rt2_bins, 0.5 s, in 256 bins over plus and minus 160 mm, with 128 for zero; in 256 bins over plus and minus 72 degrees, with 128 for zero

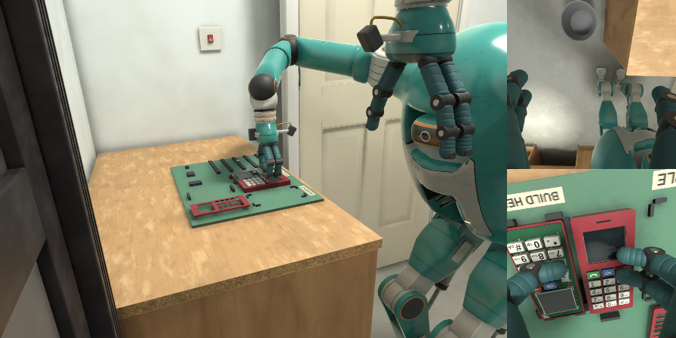R 447 -246 27, 0 9 -100, 6 99 9, 47, tips 0 -32 129, 12 31 131, -12 31 130. L 413 217 243, 0 0 -100, 0 -100 0, 126, tips 0 75 145, 12 -74 147, -12 -74 147. Base. Camera 735 570 354, -27 -90 -33, -95 31 -5

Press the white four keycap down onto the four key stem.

0 120 127 128 128 128 161 158 128 128 128 128 128 128 128 128 128 128 128 128 128 128 128 0 128 128 128 128 128 128 128 128 128 128 128 128
